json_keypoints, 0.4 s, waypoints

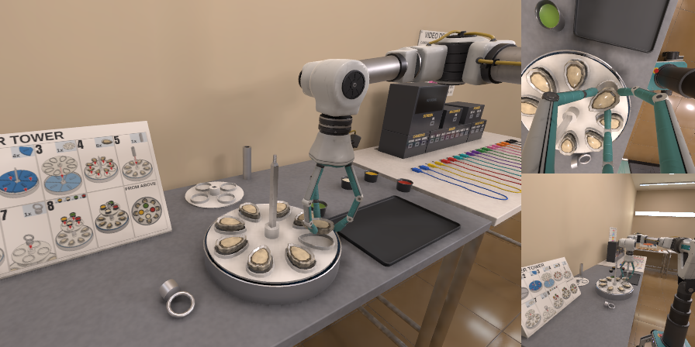R 457 -63 920, 0 0 -100, -85 53 0, 44, tips 0 -30 199, 24 14 199, -25 13 199. Base. Camera 185 405 1253, 65 -65 -38, -70 -71 1
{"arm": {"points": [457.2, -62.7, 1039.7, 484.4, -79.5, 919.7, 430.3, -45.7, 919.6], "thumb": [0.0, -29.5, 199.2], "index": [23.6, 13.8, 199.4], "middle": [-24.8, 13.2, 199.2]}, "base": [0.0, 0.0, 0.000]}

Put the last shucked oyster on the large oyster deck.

{"arm": {"points": [455.7, -62.2, 1012.2, 478.1, -75.4, 892.5, 436.2, -50.0, 891.9], "thumb": [0.0, -22.6, 197.6], "index": [17.9, 9.3, 198.1], "middle": [-17.8, 8.2, 197.7]}, "base": [-0.1, 0.0, 0.000]}
